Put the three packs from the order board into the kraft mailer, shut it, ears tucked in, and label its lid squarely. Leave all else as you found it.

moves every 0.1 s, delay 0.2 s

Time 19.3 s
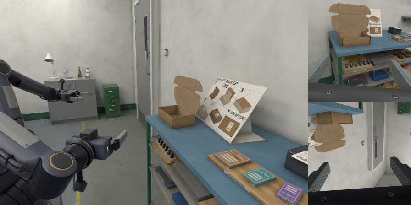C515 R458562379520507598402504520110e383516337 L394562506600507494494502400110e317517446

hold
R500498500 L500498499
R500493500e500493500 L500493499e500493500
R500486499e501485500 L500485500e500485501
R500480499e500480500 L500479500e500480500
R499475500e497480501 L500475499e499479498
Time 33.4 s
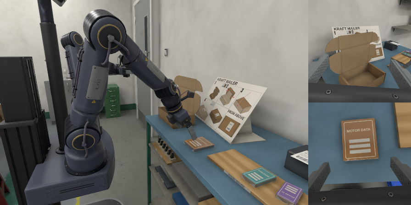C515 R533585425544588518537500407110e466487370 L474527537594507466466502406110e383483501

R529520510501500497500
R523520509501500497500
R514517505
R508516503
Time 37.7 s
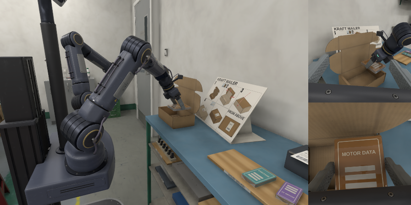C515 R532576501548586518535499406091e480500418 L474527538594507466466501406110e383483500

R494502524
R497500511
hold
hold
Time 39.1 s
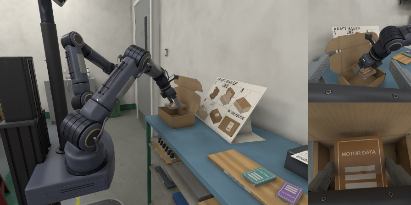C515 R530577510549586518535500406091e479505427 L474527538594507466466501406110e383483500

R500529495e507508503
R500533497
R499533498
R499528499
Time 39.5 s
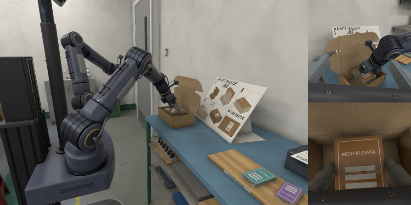C515 R530589509549586518534500406091e481508429 L474527538594507466466501406110e383483500

R499521499
R499514498500500500515
R499506499
hold
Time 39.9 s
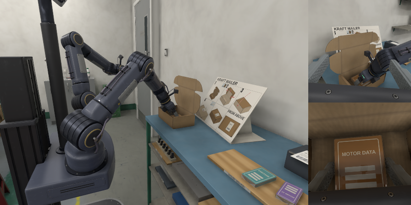C515 R530599509549586518534500406091e482511432 L474527538594507466466501406110e383483500

hold
hold
hold
R499488498
R499475498
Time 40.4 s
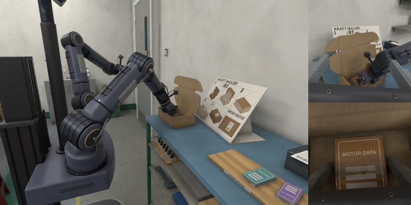C515 R530600509549586518534500406106e482511433 L474527538594507466466501406110e383483500

R499463499
R500457497500500500496
R504459486
R507467472500500500492
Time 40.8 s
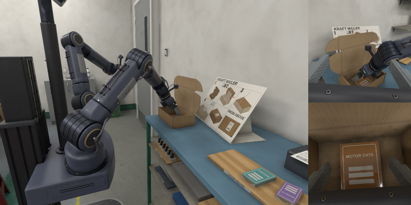C515 R530583508549586518535500406106e480506428 L474527538594507466466501406110e383483500

R510483460500500501500
R512495452500500501495
R513501449e505487461
R513501447500500500495
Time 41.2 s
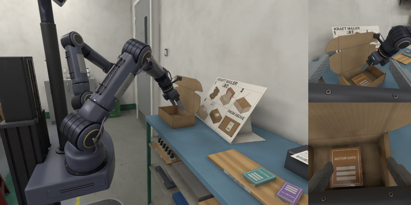C515 R534577493548586518535500406093e480498414 L474527538594507466466502406110e383483501

R512501450500500501500
R513501449
R513501449
R513501448499500501500
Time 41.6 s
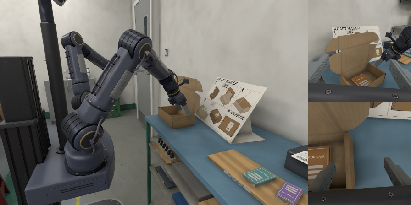C515 R541578468547586518535500406088e480493397 L474527538594507466466502406110e383482501

R513501448
R513501448
R512501449
R512501450
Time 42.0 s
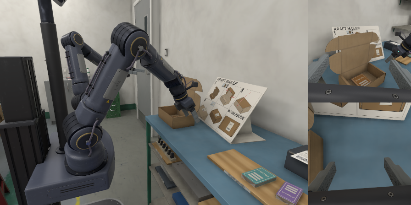C515 R546579445547587518535500406088e477491383 L474527538594507466466502406110e383483501

R513501449
R513501448500500501500
R513501449
R512501450
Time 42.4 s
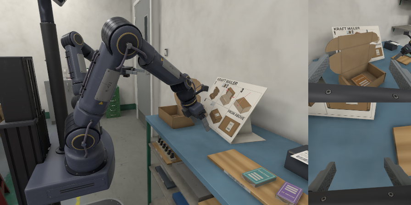C515 R551579426546587518535500406088e473490371 L474527538594507466466502406110e383483501

R513501450499499500500
R513501449
R513501448
R512501449
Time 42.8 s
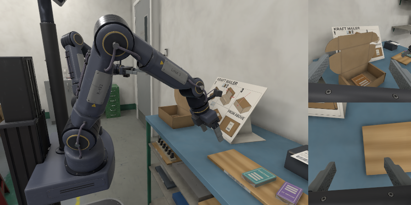C515 R557580404545587518536500407088e470491362 L474527537594507466466502406110e383483501

R512501450500500501500
R513500451e501509482
R513501450
R511501451499500500500
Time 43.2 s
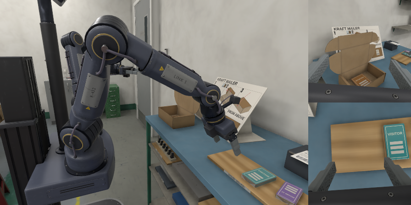C515 R563581383544588518536501407088e469493355 L474527537594507466466502406110e383483501

R509500462
R506500473
R502500486
R500500495500500500500
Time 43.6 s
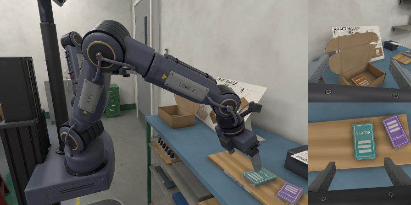C515 R567581365544588517536500407088e470497350 L474527537594507466466502406110e383483501

hold
hold
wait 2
R499498501
hold
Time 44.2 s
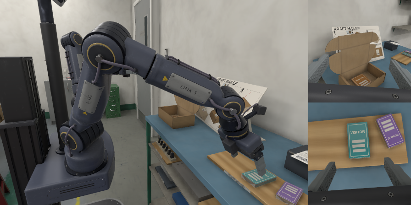C515 R567582364544588517536500407088e471497349 L474527537594507466466502406110e383483501

R499499501
hold
hold
hold
R505504502501500497494
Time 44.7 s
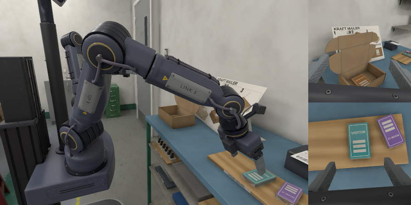C515 R567582365544588517536500407088e471497349 L474527537594507466466502406110e383483501

R512509505502500494487
R519514508503500492500
R522516510504500490488
R521516509504500490500
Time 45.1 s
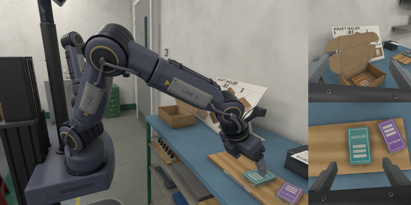C515 R573585367550584520536500407075e474500348 L474527537594507466466502406110e383483501

R518516507503500492500
R513514505502500495500
R509512504
R507511503
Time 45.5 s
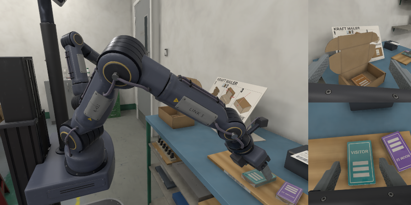C515 R581593370559577523537500407070e480506345 L474527537594507466466502406110e383483501

R506511503500500499500
R503507501
hold
hold
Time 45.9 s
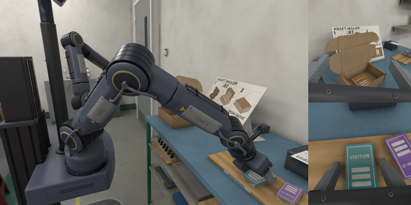C515 R584597371560576524537500407070e484509345 L474527537594507466466502406110e383483500

R499498500500500500460
R499499500500500500460
R499499500500500500460
hold
R499499500500500500460
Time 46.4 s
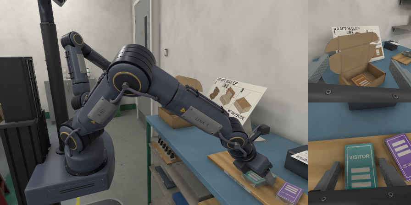C515 R584597371560576524536500407056e484509345 L474527537594507466466502406110e383483500

R499499500500500500490
R499497500500500500490
R497488499500500500490
R495477498
R494472498
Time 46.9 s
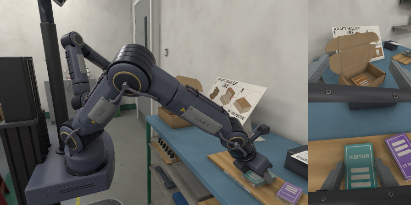C515 R583596371560577523536500407055e483508345 L475527537594507466466502406110e383483501

R494474499
R496484499
hold
hold
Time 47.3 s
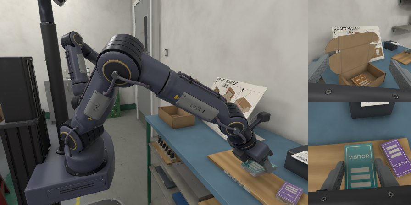C515 R581586370560577523536500407055e478504346 L474527537594507466466502406110e383483500

hold
R495495510
R491491523
R486487535
R483485543
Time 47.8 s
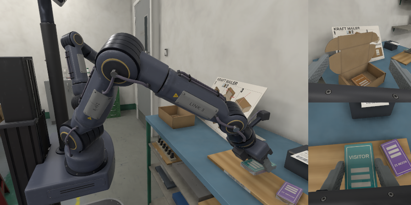C515 R580585373560577524536500407055e477501349 L474527537594507466466502406110e383483500

R481484547
R481484547
R481485548
R481487548
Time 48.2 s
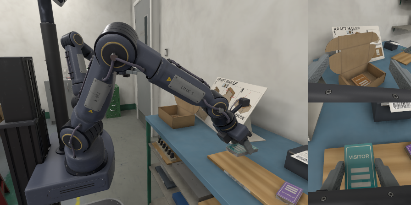C515 R573579392560576523536500407055e473493360 L474527537594507466466502406110e383483500

R481489547
R481490549
R481492550500501500500
R480494550
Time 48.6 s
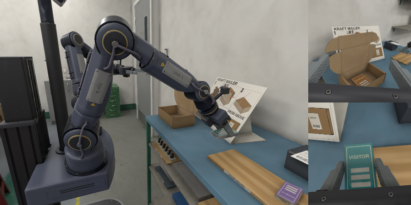C515 R565574415560576523536500407055e470489371 L474527537594507466466502406110e383483500

R480496550e498496525
R480497550e500497526
R481498548
R480498549
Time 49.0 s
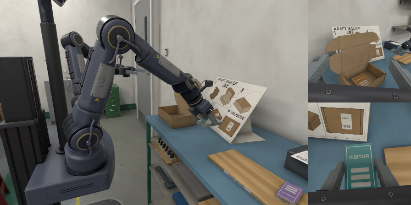C515 R558572434560577522535499406055e469486383 L474527538594507466466502406110e383483500

R480499549
R481499549
R481500549
R481501548
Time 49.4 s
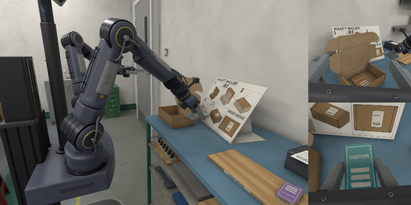C515 R550572456560577522535500406055e468486396 L474527538594507466466502406110e383482501

R481502547
R480502549501500500500
R480503549
R480504548
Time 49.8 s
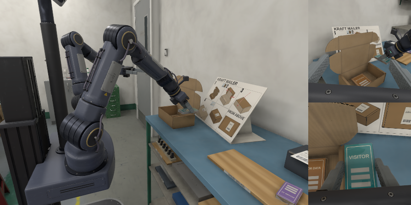C515 R542573478560577522535500406055e467489411 L474527538594507466466502406110e383482501

R481504547
R483504544
R485503537
R489501525
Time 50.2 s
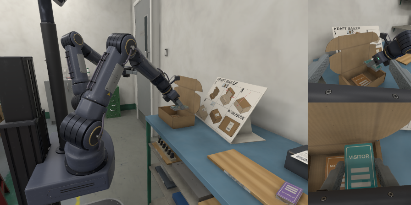C515 R534575499560577522535500406055e465495426 L474527538594507466466501406110e383482501

R494500512
hold
hold
hold
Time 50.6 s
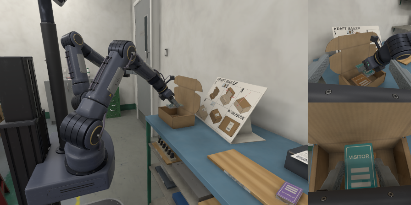C515 R530577509560577523535500406055e464498432 L474527538594507466466501406110e383482500

R500498499500501500500
R500500499
R499508499
R499517499
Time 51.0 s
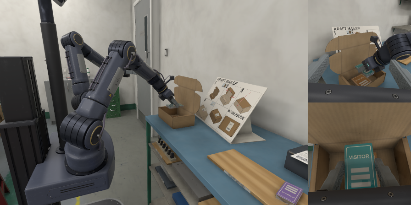C515 R530577509560577522534500406055e464498432 L474527538594507466466501406110e383482501

R499525499
R499529499e503511512
R500527498
R500523498
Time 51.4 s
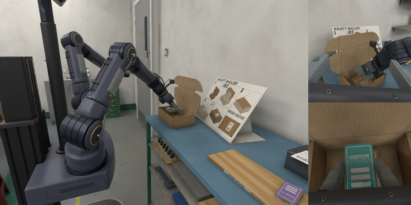C515 R530585509560577522534500406055e464502436 L474527538594507466466501406110e383483501

R499516499
R499511499500500500515
R499506498
hold
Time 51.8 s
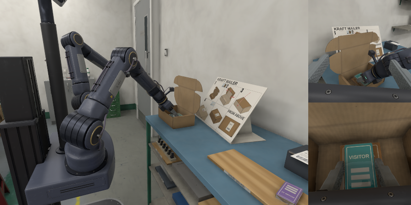C515 R530595509560577522534500406055e464505440 L474527538594507466466501406110e383483500

hold
hold
hold
hold
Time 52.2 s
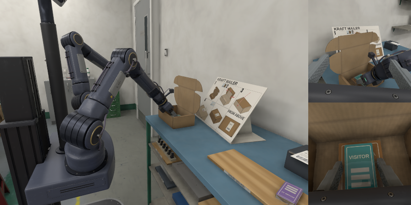C515 R530596509560577522534500406070e464505440 L474527538594507466466502406110e383483500

hold
hold
hold
R500499498
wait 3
R500487499
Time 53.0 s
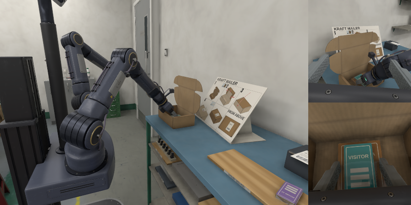C515 R530596509560577522534500406070e464505440 L474527538594507466466501406110e383483500

R500474499
R500461496
R501457492500499500500
R507466476
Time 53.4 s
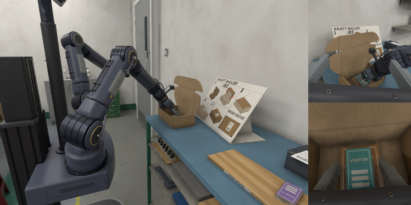C515 R530587508560577522534500406070e464501435 L474527538594507466466501406110e383483500

R512482460499498501503
R515493450499498502500
R515499449499497502500
R515501448499497502500
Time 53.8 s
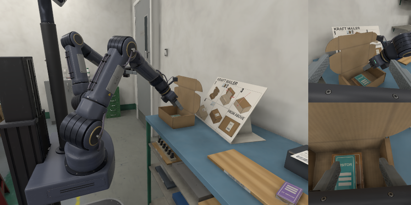C515 R535577493559578523537500407073e466493421 L474527538594507466466502406110e383483501

R515501448499498502500
R516501448499498502500
R515501449499498502500
R515501448499498502500
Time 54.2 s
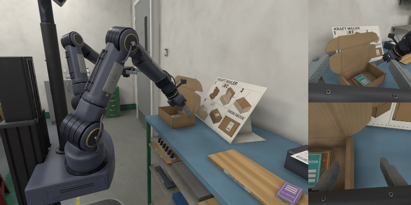C515 R542578471555580524541500409073e469489404 L474527538594507466466502406110e383483501

R515501448499498502500
R516501447499498501500
R516501447499498501500
R515501448499498502500
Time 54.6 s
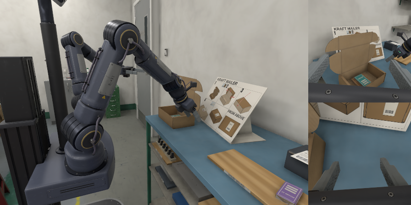C515 R548578448553581525544499410073e471487388 L474527538594507466466502406110e383483501

R516501448499498502500
R516501449499498501500
R515501449499498501500
R515500449499498501500
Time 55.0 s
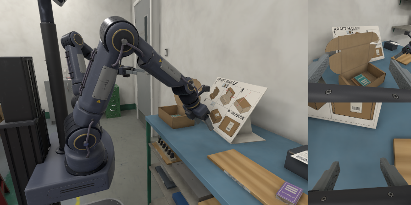C515 R555579426550583525546499411073e472489373 L474527537594507466466502406110e383483501

R515501448499498502500
R515501449499498502500
R516501447499498501500
R515501449499497501500
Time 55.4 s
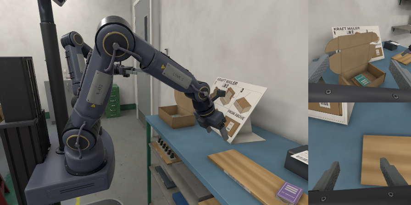C515 R563580400547585526549499413073e472492362 L474527537594507466466502406110e383483501

R515501448499497502500
R515501449499498502500
R515501449499498501500e508515480
R515501448499497501500
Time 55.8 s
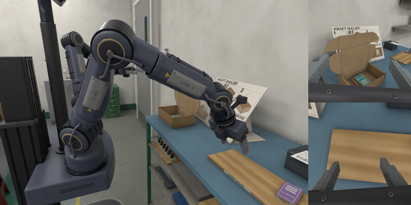C515 R570580378543586527553500415073e474496354 L474527537594507466466502406110e383483501

R515502447499497502500
R515501450499498502500
R515501452499498501500
R512501460499498501500
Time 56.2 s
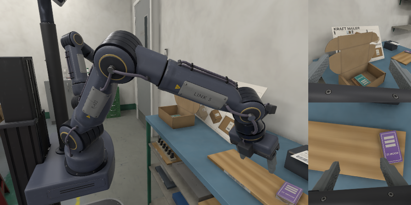C515 R576581358540587527556500417073e479504346 L474527537594507466466502406110e383483501

R507500472
R503499485
hold
R499499500
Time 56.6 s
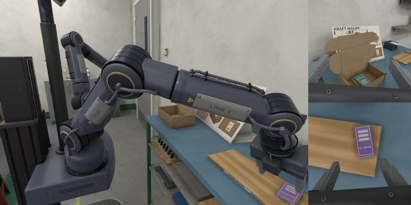C515 R580582345539588528557500418073e482510342 L474527537594507466466502406110e383483501

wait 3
R499499501
R499499502
hold
hold
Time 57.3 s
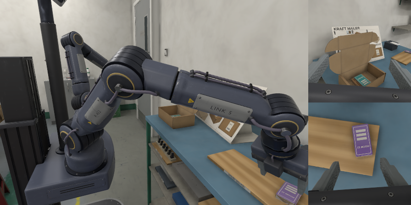C515 R580582345539588527557500418073e482510342 L474527537594507466466502406110e383483501

hold
R505503502502499497500
R511507505505498493497
R515512508507498490500
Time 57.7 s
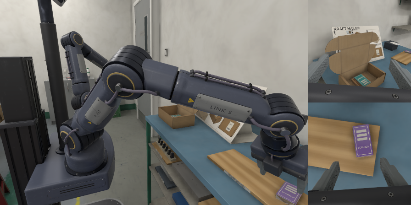C515 R582583346541586529558500419073e483511342 L474527537594507466466502406110e383483501

R517514509509498488500
R518514509509498488500
R517512508508498488500
R515513508506498491497
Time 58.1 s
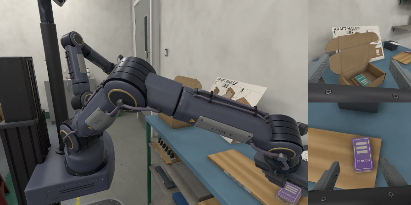C515 R588588350552576540561500420070e484518336 L474527537594507466466502406110e383483501

R512515508504499495500
R510515508
R508512507
R504507504
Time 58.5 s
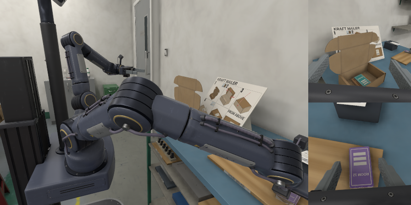C515 R594595353557568545562500422067e488527333 L474527537594507466466502406110e383483501

hold
hold
R499499500500500500460
R499499500500500500460
R499499500500500500460
